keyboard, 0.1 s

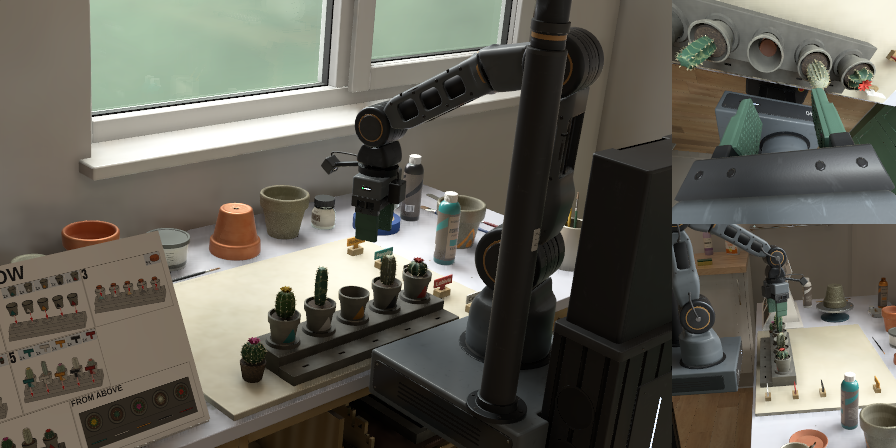R 110 629 1661, 1 100 1, 42 -1 91, 54. Base. Camera 846, 2 35 94, 100 -7 0

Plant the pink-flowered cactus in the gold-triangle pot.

> a15 r1 s15 q5
